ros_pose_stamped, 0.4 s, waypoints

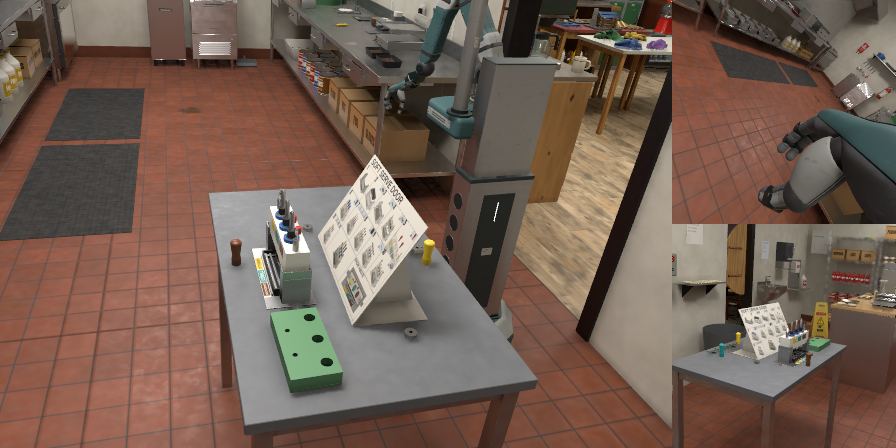R 426 199 985, 2 2 -100, 90 43 3, 48, tips 15 15 124, 21 78 125, 4 78 125. Base. Camera -1735 1187 1714, 82 -29 -49, -30 -95 7
pose: {position: {x: 0.4257, y: 0.1990, z: 0.9854}, orientation: {x: 0.532, y: 0.847, z: 0.016, w: 0.005}}
gripper: {position: 0.0479}
thumb: {thumb_x: 0.0152, thumb_y: 0.0154, thumb_z: 0.1241}
index: {index_x: 0.0212, index_y: 0.0781, index_z: 0.1255}
middle: {middle_x: 0.0041, middle_y: 0.0783, middle_z: 0.1251}
base: {forward: 0.0000, left: 0.0000, turn_left: 0.000}

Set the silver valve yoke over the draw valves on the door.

pose: {position: {x: 0.4262, y: 0.1989, z: 0.9851}, orientation: {x: 0.533, y: 0.846, z: 0.017, w: 0.006}}
gripper: {position: 0.0480}
thumb: {thumb_x: 0.0153, thumb_y: 0.0152, thumb_z: 0.1241}
index: {index_x: 0.0211, index_y: 0.0782, index_z: 0.1255}
base: {forward: -0.0116, left: 0.0001, turn_left: -0.015}
